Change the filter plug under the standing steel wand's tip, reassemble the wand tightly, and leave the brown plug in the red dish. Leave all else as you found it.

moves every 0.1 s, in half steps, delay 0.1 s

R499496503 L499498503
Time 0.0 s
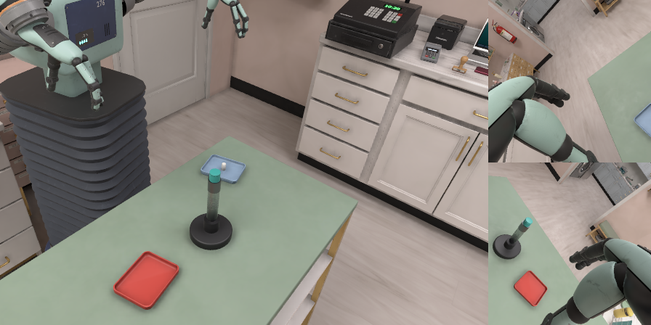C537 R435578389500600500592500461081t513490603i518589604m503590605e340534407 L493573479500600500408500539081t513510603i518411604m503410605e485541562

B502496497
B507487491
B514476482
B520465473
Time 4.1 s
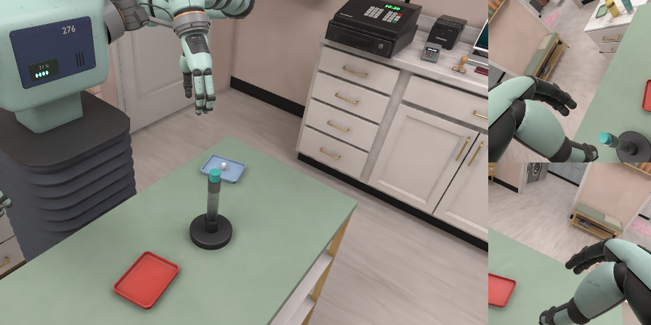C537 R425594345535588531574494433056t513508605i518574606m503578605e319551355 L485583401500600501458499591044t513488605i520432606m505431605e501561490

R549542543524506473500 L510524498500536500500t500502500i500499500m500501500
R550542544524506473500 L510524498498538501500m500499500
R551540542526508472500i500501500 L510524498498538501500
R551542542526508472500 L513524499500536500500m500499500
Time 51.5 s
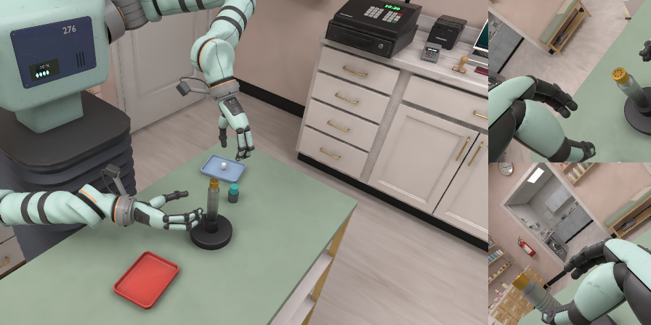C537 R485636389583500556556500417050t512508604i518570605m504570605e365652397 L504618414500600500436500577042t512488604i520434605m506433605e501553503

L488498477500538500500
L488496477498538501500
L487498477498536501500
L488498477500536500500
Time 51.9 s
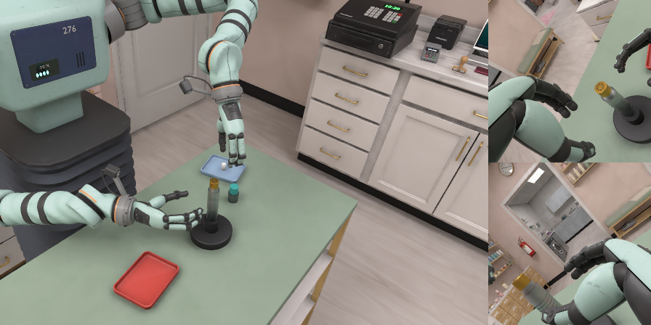C537 R485636389583500556556500417050t512508604i518570605m504570605e365652397 L502618409500600500460500592042t512488604i520434605m506433605e502556502

L488498477500536500500
L488498477498536501500
L488498477497538499500
L487498477499538498500
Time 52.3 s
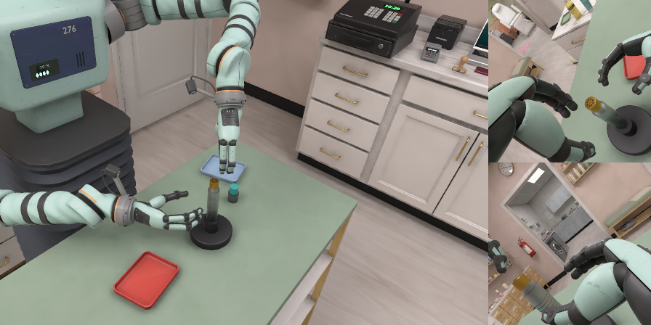C537 R485636389583500556556500417050t512508604i518570605m504570605e365652397 L500618403500600500488500599042t512488604i520434605m506433605e502560499

L487498479500536500500
L488498477500536500500
L488498477500536500500
L491500482500530500500
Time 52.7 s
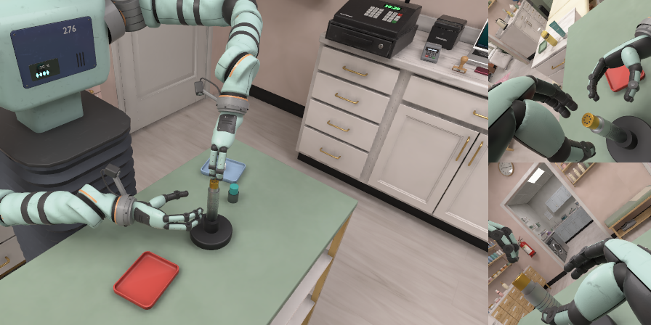C537 R485636389583500556556500417050t512508604i518570605m504570605e365652397 L497619398500600501516499599042t512488604i520434605m506433605e502566493

L492500486498524501500
L494506491497514499500
L497510497499506498500
hold
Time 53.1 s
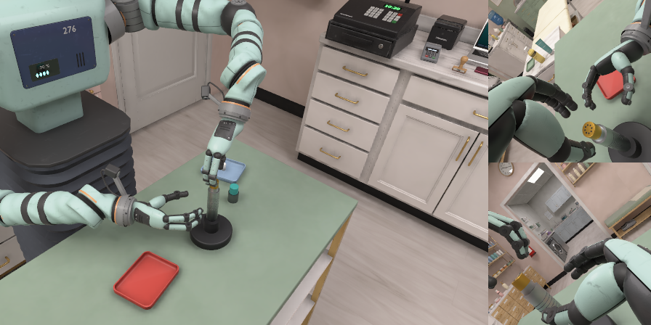C537 R485636389583500556556500417050t512508604i518570605m504570605e365652397 L497621396500600500528500596042t512488604i520434605m506433605e502570490

L496500501500502500500
hold
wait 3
L499496503
hold
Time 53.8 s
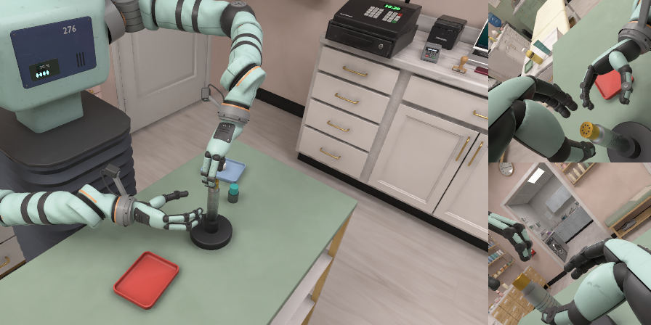C537 R485636389583500556556500417050t512508604i518570605m504570605e365652397 L496621396500600500528500596042t512488604i520434605m506433605e502570490

L499496503
hold
hold
L496510501t500497500i500503500m500503500
L494520502t500494500i500505500m500505500
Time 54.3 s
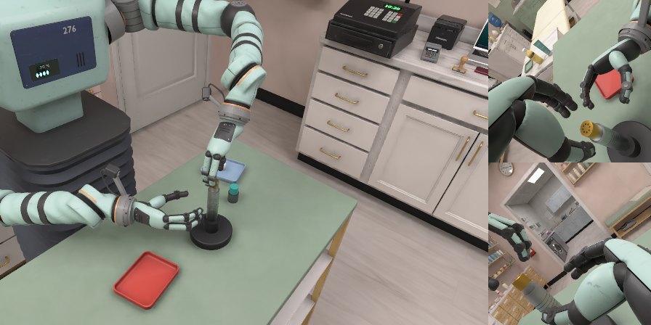C537 R485636389583500556556500417050t512508604i518570605m504570605e365652397 L497621396500600500528500596042t512488604i520434605m506434605e502571490

L494520502i500505500m500505500
L496516501t500495500i500505500m500505500
L498510501t500496500i500505500m500505500
Lt500496500i500505500m500505500
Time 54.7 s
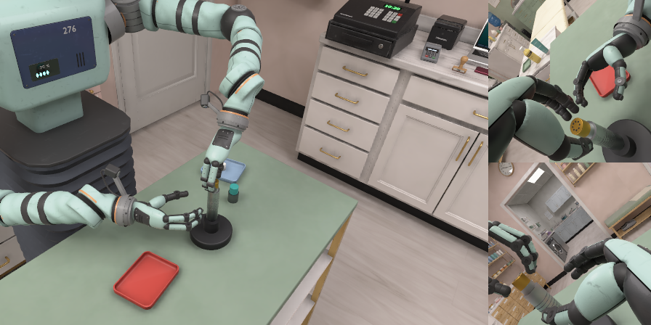C537 R485636389583500556556500417050t512508604i518570605m504570605e365652397 L496626396500600500528500596030t512482604i520440605m506440605e502573490

Lt500496500i500505500m500505500
Lt500496500i500505500m500505500
Lt500496500i500505500m500505500
Lt500496500i500505500m500505500
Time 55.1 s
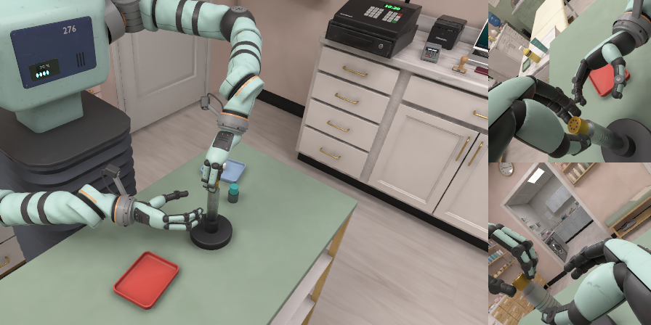C537 R485636389583500556556500417050t512508604i518570605m504570605e365652397 L496626396500600500528500596019t512478605i520446605m506446605e502573490

Lt500496500i500505500m500505500
Lt501500500m500505500
Lt500497499i500501499m500501499
Lt501492498i499502499m500502498
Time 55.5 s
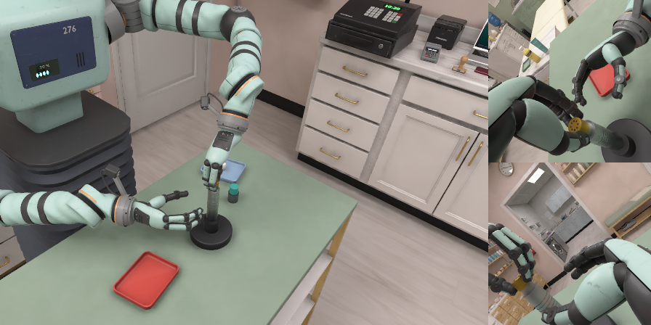C537 R485636389583500556556500417050t512508604i518570605m504570605e365652397 L496626396500600500528500596014t513477605i520450606m506451606e502573490

Lt500490498
Li499504499m500503499
Rt500503500i500497500m500498500 L496494501t500493498
R498494501494498502500t500509500i500492500m500492500 L496476501e499482498
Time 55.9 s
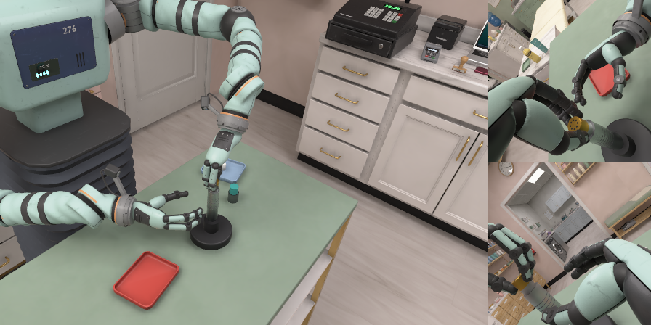C537 R485636389583500556556500417049t512508604i518570605m504570605e365652397 L496626396500600500528500596013t513475605i520449606m506449605e502573490

R497490499490494506500t500504500i500498500m500499500 L500458504
R497484499481490512500t501518497i500489498m500494499 L509458516500498500500
R497478499474488515500t500502500i500496500m500497500 L521468530500496500500
R498478501472486516500t500502500i500496500m500496500 L536488552500492500500
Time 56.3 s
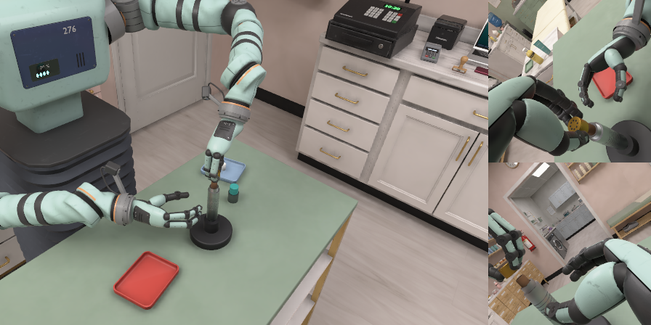C537 R484634388580512559560495420030t513520604i518561605m504565604e365649389 L498619398500600500527500596013t513475604i520450605m506450605e503568494

R501476502472484516500m500496501 L547510569500490500500
R501476502470484516500t501511498i500493499m500497500 L551532572500490500500
R500476500470486516500t502526492i499483495m500493498 L547548569502488499500
R498478501471486518500t500502500i500498500m500498500 L543556565503488501500
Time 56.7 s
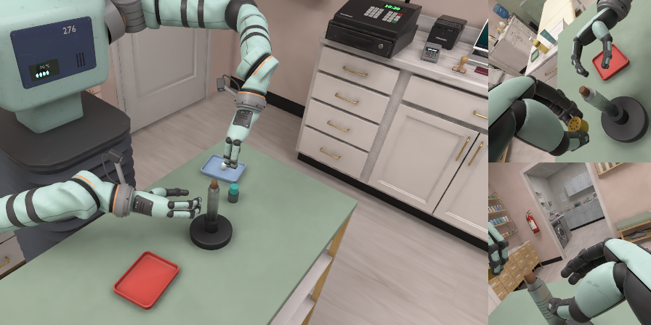C537 R484631388570535562570486430021t513524603i518556605m504560605e368642374 L508623413500600499520501598013t513475604i520450605m506450605e504571508

R497476499471484518500t499489503i500507502m500501501 L542562561500488500500e499526546
R499476498471484518500 L541564559500488500500
R498476501471484518500 L538564558502490499500
R499478503470484516500t500497500 L538564558502490499500
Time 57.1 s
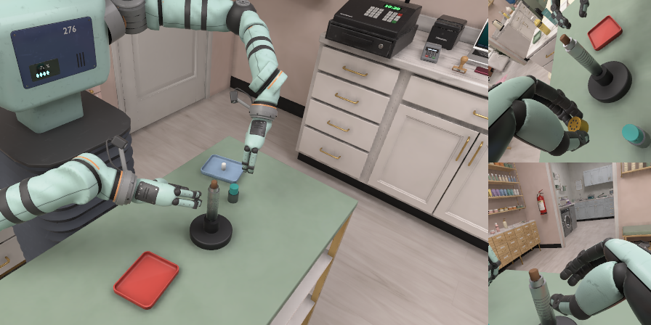C537 R484627388557558559579482441026t513521605i518559606m504559605e373629360 L518638426500600500511500599013t513475604i520450605m506450605e504578518

R499478503470484516500 L540564557500488500500
R499478503471484518500 L532568547500490500500
R499478503473484517500e534440471 L523568536499492498500
R498478501471486518500e534442478 L512558519
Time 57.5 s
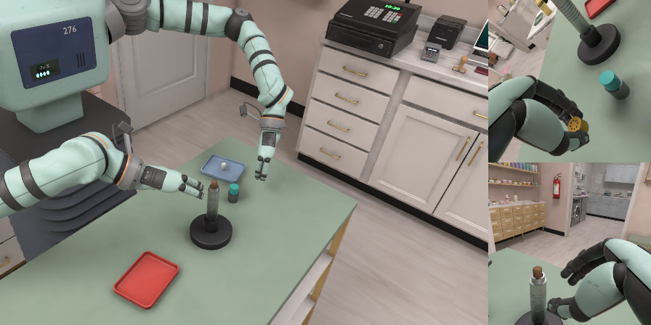C537 R484624388541577549588482455028t512519604i518560606m504560605e379616352 L526653437499600500504500600013t513475604i520450605m506450605e502586524

R499478503470486516500 L500546506
R501478504470484516500 L496530501
R504480505471484518500e539424484 L497516499
R511484511471484518500e546420492
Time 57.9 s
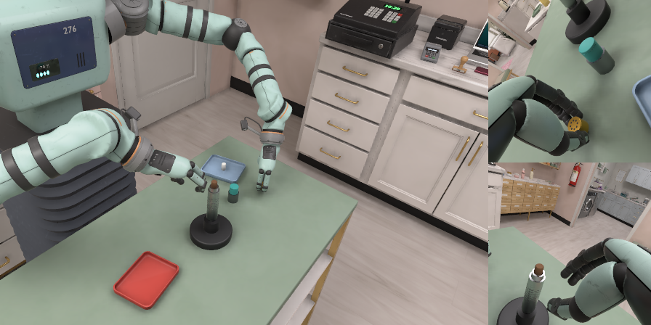C537 R484620388525590534594485470028t512519604i517560606m504560605e387601348 L527663439500600500502500600013t513475604i520450605m506450605e501591523

R520490518471486518500e555420504
R530498527472486516500e565420517
R539502532472486516500e570422530
R539502532474486515500e567432538
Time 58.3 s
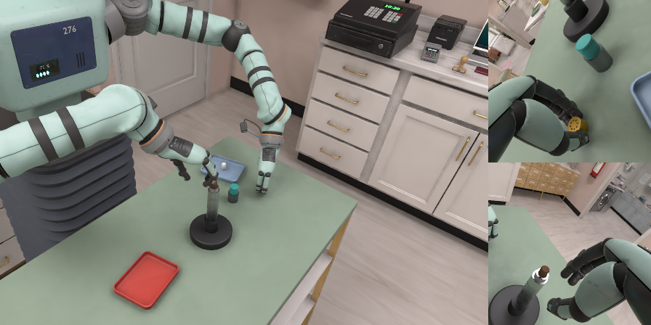C537 R490620392510598515598493483028t512519604i517560606m504560605e401583351 L527663438500600500502500600013t513475604i520450605m506450605e501591522

R532502526479488513500e557448540
R520502518484492509500
R511500511489496504500
R504498505 L496496500
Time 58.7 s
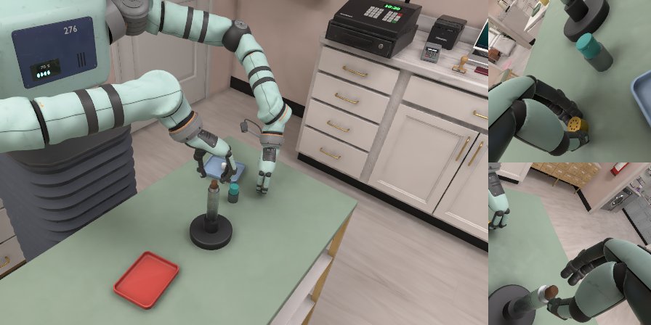C537 R496621396500600501600500491028t512519604i517560606m504560605e410575358 L528663439500600500502500600013t513475604i520450605m506450605e501591522

hold
hold
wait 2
R496498500
hold
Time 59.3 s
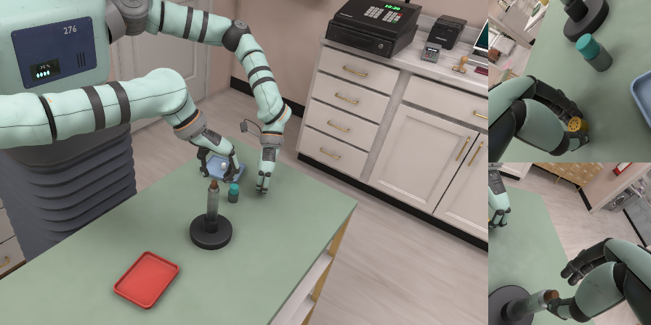C537 R497621397500600500600500491028t512519604i517560606m504560605e410575358 L527663439500600500502500600013t513475604i520450605m506450605e501591523

hold
R496496500
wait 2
R497508497t500505500i500494500m500495500
R497518497
R497518497t500505500i500493500m500495500
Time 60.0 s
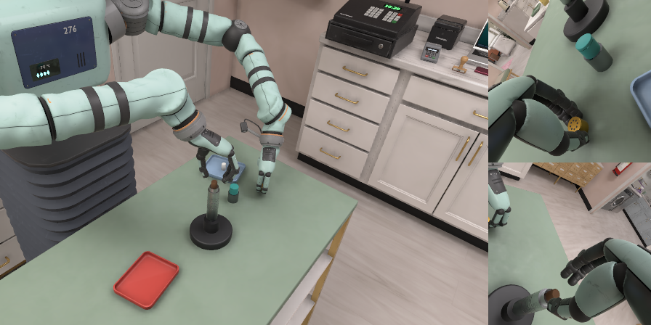C537 R497623396500600500600500491023t513521604i517557606m504557605e410577358 L527663439500600500502500600013t513475604i520450605m506450605e501591523

R497514499t500504500i500493500m500495500e501502502
R497508499t500504500i500493500m500495500
Rt500504500i500493500m500494500 L496496500
Rt500504500i500493500m500494500
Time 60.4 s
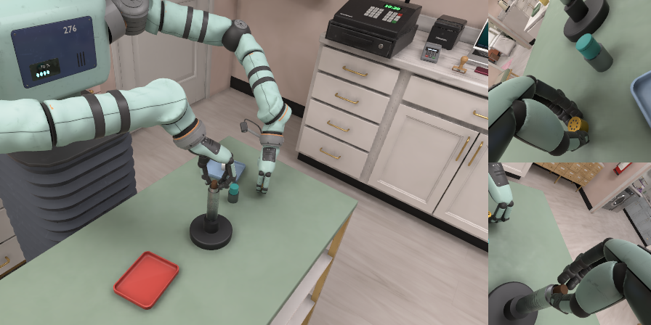C537 R497626396500600500600500491011t513526605i518549606m504551606e410577358 L527663439500600500502500600013t513475604i520450605m506450605e501591523

Rt500500499m500494500 L497496499
Rt500499500i500498499m500494500
Rt501506499i500495498m500499499
Rt501511498i500494498
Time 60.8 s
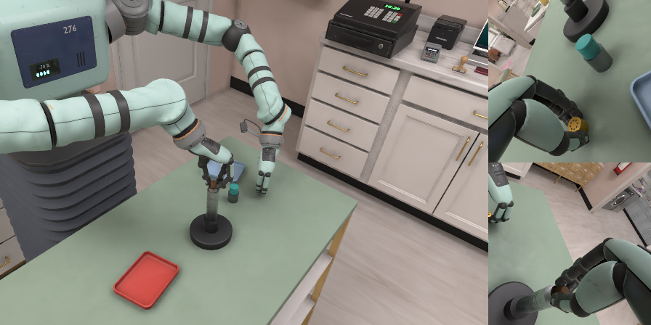C537 R497626396500600500600500491008t512525605i518545606m503545606e410577358 L527663438500600500502500600013t513475604i520450605m506450605e501591522

Rt501509498i500496499
Rm500499499
Rt501506498m500497498
R496494500i499495498
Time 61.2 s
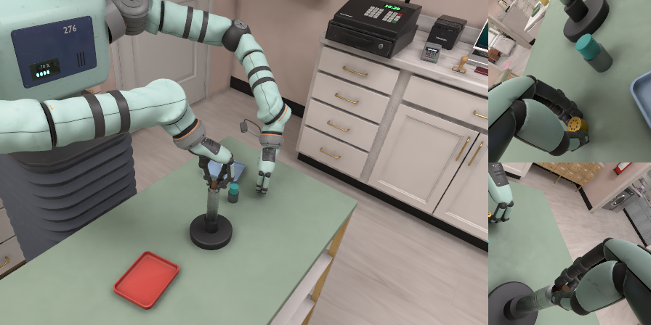C537 R497626396500600500600500491006t513528605i518545606m503548606e410577358 L527663438500600500502500600013t513475604i520450605m506450605e501591522

R496480500m500498499
R495466498i499495498
R486464486
R471470471500502500500t501507498
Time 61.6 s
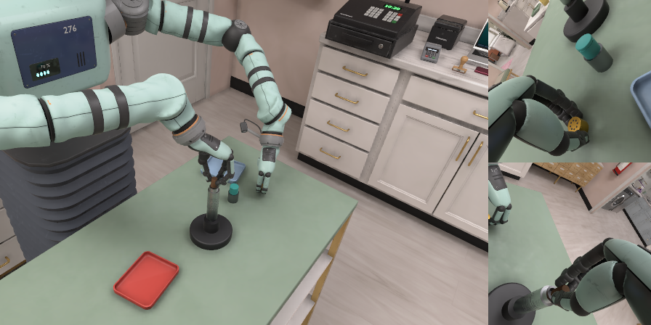C537 R496622396500600500600500491006t512527604i518545606m503547605e409573357 L527663438500600500502500600013t513475604i520450605m506450605e501591522

R453490448500504500500
R443512432500504500500
R440536431501506502500t501508498i499494498
R444554436501506502500
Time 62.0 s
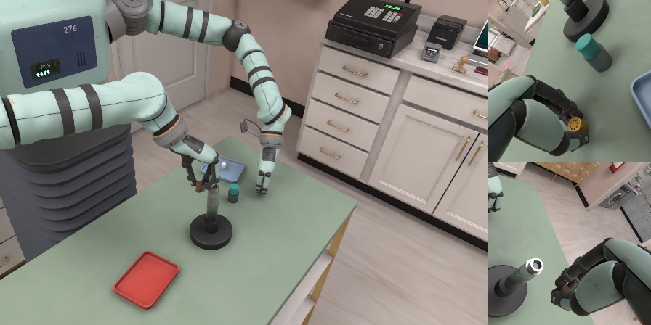C537 R486622384501600500599499488006t512528604i518545606m503547605e396574348 L527663438500600500502500600013t513475604i520450605m506450605e501591522

R448564441500506500500
R450568445500508500500
R451570448501508502500e449544481
R454570450501506502500
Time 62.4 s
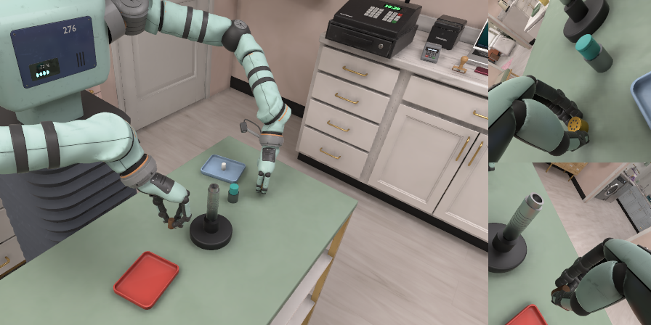C537 R475637371500600500599500483005t512528604i518545606m503547605e384582343 L527663438500600500502500600013t513475604i520450605m506450605e501591522

R461572455500504500500
R469572465498504501500
R480564482498504501500
R491550495
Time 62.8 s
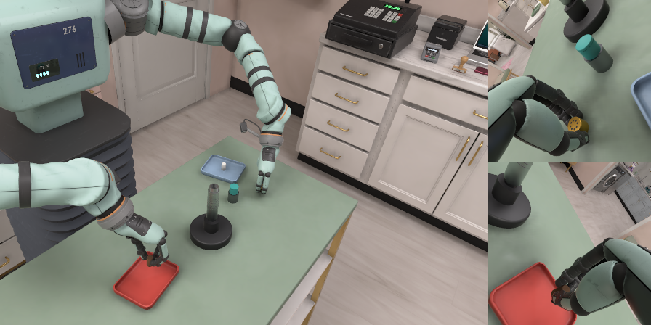C537 R467653362499600500598501480005t512528604i518545606m503547605e377590342 L527663438500600500502500600013t513475604i520450605m506450605e501591523

R498532501 Li500504499m499504498
R500516500
R498506501
hold
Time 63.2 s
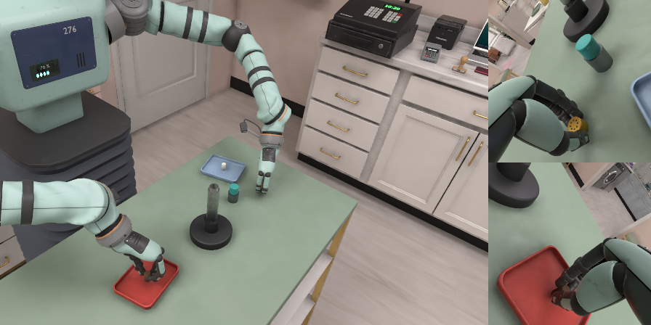C537 R467660362499600500598501479005t512528604i518545606m503547605e378594342 L527663438500600500502500600012t513475604i520450606m505450605e502591523

hold
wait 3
R499496503
hold
hold
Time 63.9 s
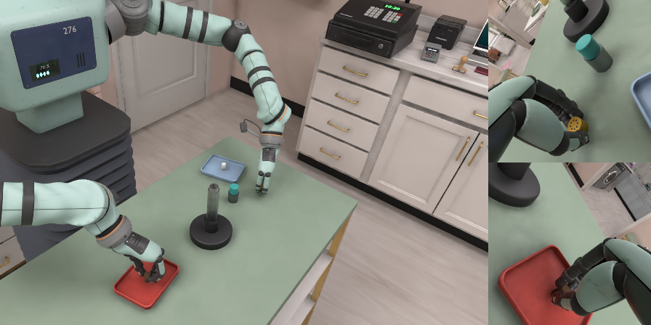C537 R467660362499600500598500479005t512528604i518545606m503547605e378594342 L527663438500600500502500600012t513475604i521450606m505450605e501591523

hold
Rt501504499i500497499 Lt500497499i500502499m500502499
R498496501t499500500i500499500m500499500 L498494501t499500500i500501500m500501500
R498494501t500499500i500501500m500501500 Lt500501500i500499500m500499500
R498492501t500498500i500502500m500502500 L498492501t500501500i500498500m500498500
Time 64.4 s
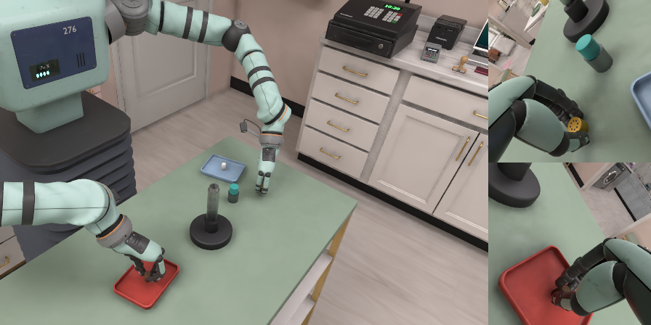C537 R467660362499600500598501479007t512527605i518546606m503547605e378593342 L527663438500600500502500600014t512476604i521450606m505450605e502591523

R498478501t500498500i500502500m500503500 L496478501t500502500i500497500m500497500
R498460501501500497500t500498500i500506500m500503500 L494464502500498500500t500503500i500496500m500497500
R497438499509504494500t501493500i500515499m500509500 L488460507500492500500t500508500i500490500m500491500e503464512
R496420500517506489500t501488500i500519500m500513500 L477462513500484500500i499489500m500489500
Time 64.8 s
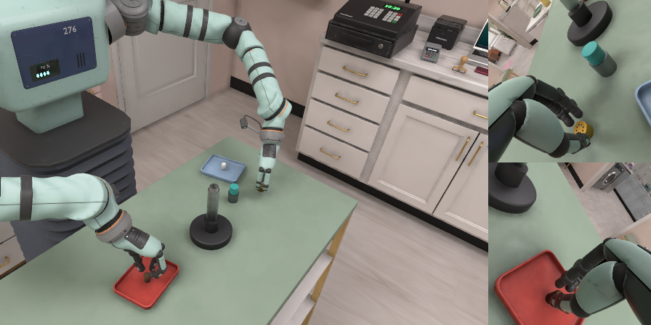C537 R467654362501600501598499479012t511524605i518546606m503551605e376589341 L527658439500600500501500600020t512479605i521446606m505446605e502586525

R495416498522510485500t501484500i500520499m500517500 L466472522502474499500
R496424500526512483500t500486500i500517499m500514500 L456480531502468499500
R497442503529512482500t500492500i500510499 L451484533501464502500i500499500
R498460505529512482500t500497500 L451486533499462503500
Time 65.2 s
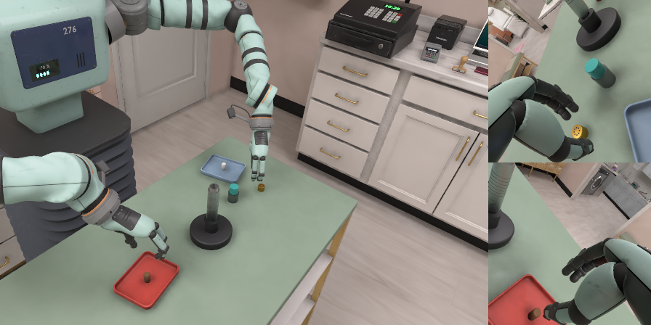C537 R467637362513598518595493470048t512508605i518569606m503569606e368585339 L519653444501600501480500598036t512485604i520436606m505436605e500576532

R499478509529512480500 L451488533498462501500
R499490513529514480500 L451488533500462500500
R499496513527514481500 L454488529501464502500
R499500513529512480500 L457490528501466502500
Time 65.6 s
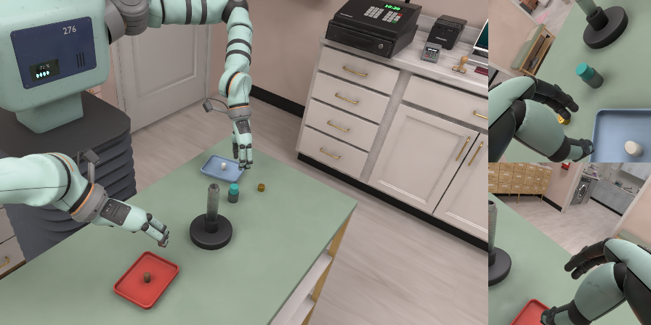C537 R468633365530589536590487459052t512506605i518572605m503571605e362591339 L509651451500600500453500588037t512485604i520436606m505436605e497577540

R500500515529512480500 L466500522500472500500
R500498515529512482500 L474512517500480500500
R500498515529512482500 L484522509500488500500
R500500515527514481500 L493524505500496500500
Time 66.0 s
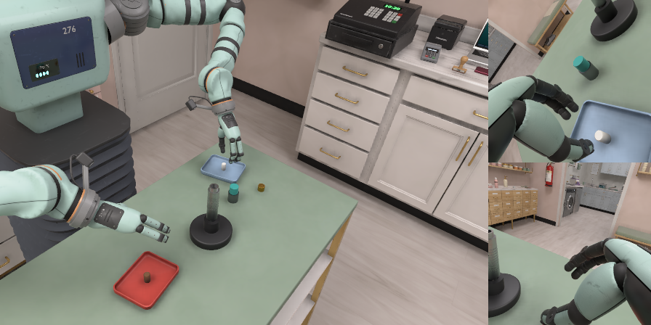C537 R469632368545574550584485447052t512506605i518572605m503571605e357602342 L502652456500600500437500578037t512485604i520436606m505436605e496580542

R500500515527514481500 L497514503
R500498517529512480500
R500498517529512480500 L498498501
R500500515529514480500
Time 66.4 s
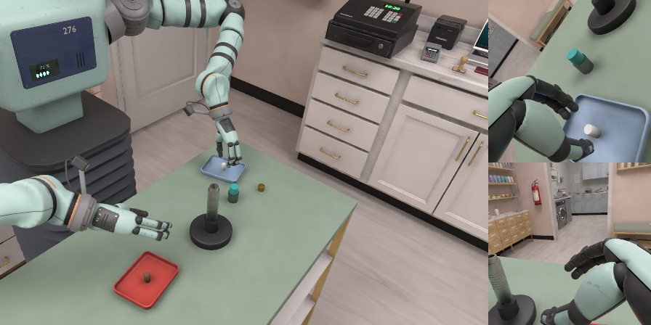C537 R470632372560554559576485436052t512506605i518572605m503571605e353616349 L502655456500600500437500578037t512485604i520436606m505436605e496581542

R500500515529514480500e488586561
R500500517527514481500e490588573
R500500517527514481500e496584581
R501500519529514480500e498576587
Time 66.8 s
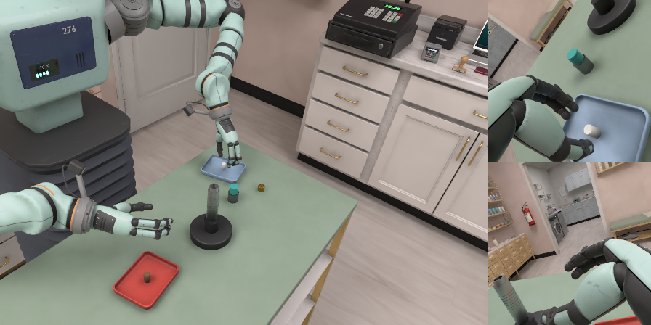C537 R470631375572532561567489426052t512506605i518572605m503571605e350634363 L502655456500600500437500578037t512485604i520436606m505436605e496581542

R501500519529514480500e504570591
R504500520527512481500e509560593
R517506526524510484500e525552594
R530510531519510488500e538542590
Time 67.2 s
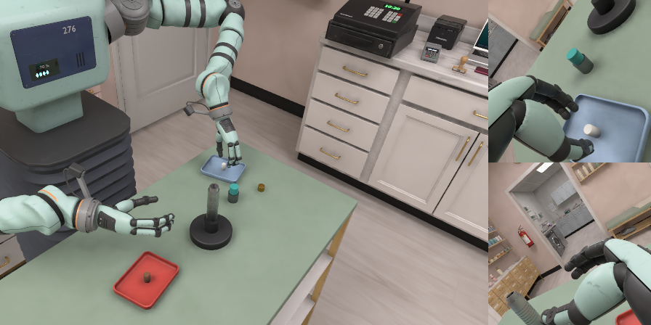C537 R472631380581508558559497419052t512506605i518572605m503571605e353648383 L502655456500600500437500578037t512485604i520436606m505436605e496581542

R542516535510506494500e549530579
R547516537505502496500
R538512530
R523508519
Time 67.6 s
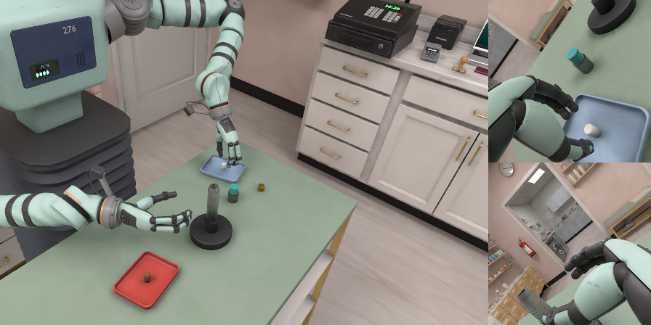C537 R482635387583500556556500417052t512506605i518572605m503571605e363652396 L502655456500600500437500578037t512485604i520436606m505436605e496581542

R507502508
R499498503
hold
hold
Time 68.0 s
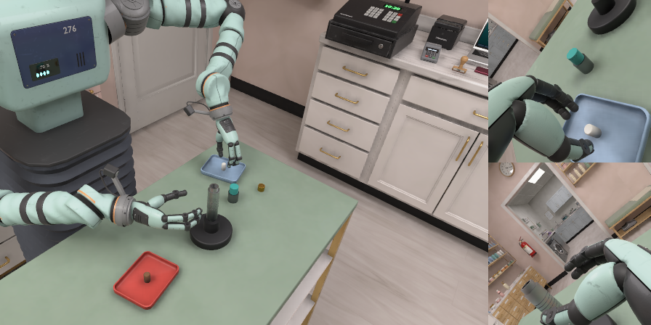C537 R484636389583500556556500417052t512506605i518572605m503571605e364652397 L502655456500600500437500578037t512485604i520436606m505436605e496581542

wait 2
R497498497
hold
R497498497
hold
